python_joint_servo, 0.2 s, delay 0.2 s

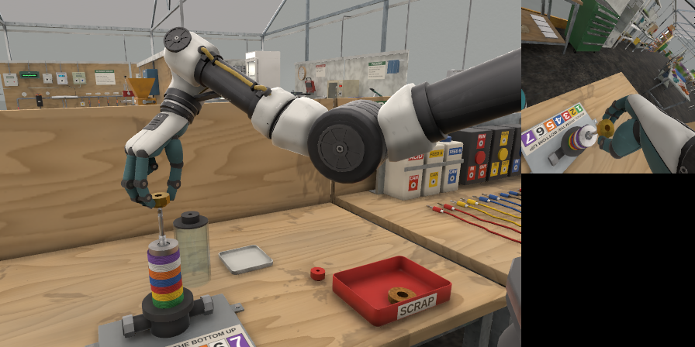R joints 59 9 60 43 -106 -63, 617 -213 235, 0 0 -100, 29 96 0, 27, tips 15 27 124, 24 69 125, 6 69 125, -10 43 55, -22 42 50. Torso joints 413. Base. Camera 227 232 413, 41 -88 -24, -91 -41 -1
arm.servo_j([1.035, 0.162, 1.053, 0.754, -1.858, -1.099])
arm.gripper.move(0.027)
arm.move_thumb(0.015, 0.027, 0.124)
arm.move_index(0.024, 0.069, 0.125)
arm.move_middle(0.006, 0.069, 0.125)
arm.move_ring(-0.010, 0.043, 0.055)
arm.move_little(-0.022, 0.042, 0.050)
torso.move(0.413)
base.move(0.000, 0.000, 0.000)

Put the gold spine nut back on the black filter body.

arm.servo_j([1.001, 0.162, 1.036, 0.748, -1.819, -1.130])
arm.gripper.move(0.013)
arm.move_thumb(0.016, 0.042, 0.120)
arm.move_index(0.022, 0.061, 0.123)
arm.move_middle(0.006, 0.060, 0.122)
arm.move_little(-0.021, 0.041, 0.051)
